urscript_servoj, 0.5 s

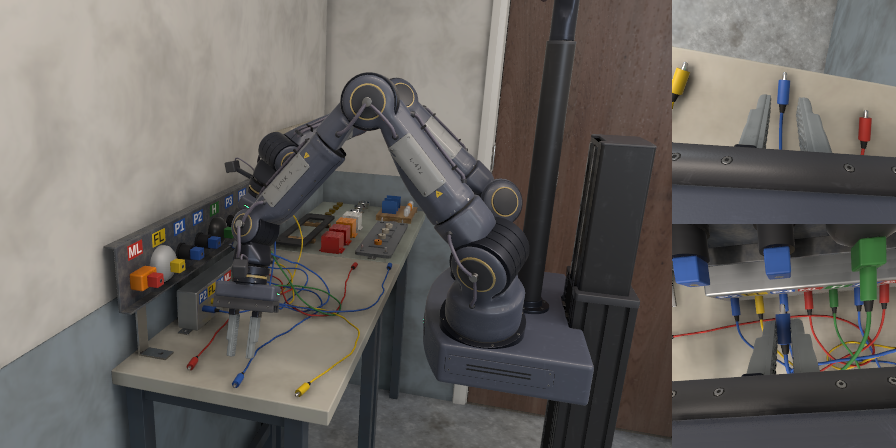R joints -28 55 14 69 -50 58 59, 588 82 173, 40 0 -92, 0 -100 0, 13. L joints -20 44 -34 99 -31 44 113, 476 333 58, -4 41 -91, 100 9 0, 24. Torso joints 515. Base. Camera 81 1189 571, 24 -93 -28, -96 -26 3
servoj([-0.4926, 0.9568, 0.2390, 1.2039, -0.8689, 1.0191, 1.0307]) # right
rq_move(226) # right
servoj([-0.3473, 0.7736, -0.5968, 1.7229, -0.5381, 0.7721, 1.9669]) # left
rq_move(199) # left
set_torso([0.515])
set_base([0.000, 0.000, 0.0000])

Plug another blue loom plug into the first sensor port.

servoj([-0.4710, 1.0145, 0.2514, 1.0901, -0.8645, 1.0499, 0.9659]) # right
rq_move(255) # right
servoj([-0.2987, 0.8377, -0.5992, 1.7167, -0.5355, 0.7001, 1.9756]) # left
set_base([0.000, 0.000, -0.0003])
